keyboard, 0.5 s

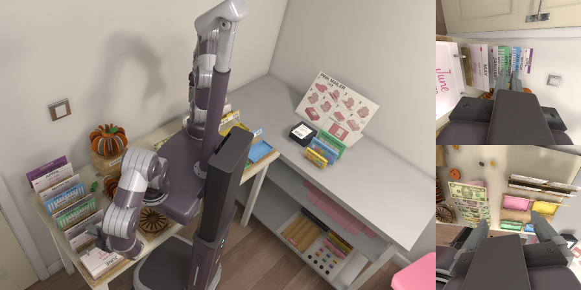R 38 1062 1366, 0 100 0, 44 0 90, 94. L -319 1224 687, -79 38 49, -19 -90 39, 12. Base. Camera 1434, 9 71 70, 99 -13 0

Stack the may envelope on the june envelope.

L> a49 r23 w11 k21 q9 l9
